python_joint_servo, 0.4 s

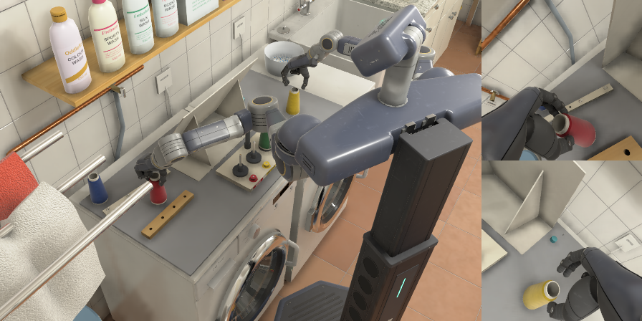R joints 35 82 -90 62 91 -50 -12, 657 -163 143, 0 0 -100, 81 59 0, 51, tips 15 14 124, 24 80 125, 7 80 126, -10 40 66, -21 39 59. L joints -9 73 92 99 -39 -75 -69, 454 485 120, 0 0 -100, -90 -44 -1, 33, tips 15 -23 124, 24 -71 125, 6 -71 125, -10 -40 59, -21 -40 53. Torso joints 636. Base. Camera -605 739 1229, 63 -33 -70, -47 -88 0
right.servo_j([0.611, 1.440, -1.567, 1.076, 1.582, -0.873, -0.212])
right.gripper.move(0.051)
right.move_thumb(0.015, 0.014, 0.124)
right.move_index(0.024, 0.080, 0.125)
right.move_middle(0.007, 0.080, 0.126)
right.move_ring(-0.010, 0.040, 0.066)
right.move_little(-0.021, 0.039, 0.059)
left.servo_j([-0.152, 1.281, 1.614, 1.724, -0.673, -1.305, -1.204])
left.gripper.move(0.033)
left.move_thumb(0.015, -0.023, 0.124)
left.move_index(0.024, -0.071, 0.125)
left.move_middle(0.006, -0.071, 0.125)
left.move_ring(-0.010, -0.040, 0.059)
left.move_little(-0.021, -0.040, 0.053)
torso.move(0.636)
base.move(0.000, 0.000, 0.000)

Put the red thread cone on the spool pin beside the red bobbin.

right.servo_j([0.609, 1.440, -1.569, 1.076, 1.579, -0.873, -0.212])
right.move_middle(0.007, 0.080, 0.125)
left.servo_j([-0.425, 1.370, 1.555, 1.955, -0.807, -1.365, -1.128])
left.gripper.move(0.018)
left.move_thumb(0.016, -0.037, 0.121)
left.move_index(0.023, -0.062, 0.123)
left.move_middle(0.006, -0.064, 0.123)
left.move_ring(-0.010, -0.041, 0.058)
left.move_little(-0.021, -0.041, 0.052)
torso.move(0.637)
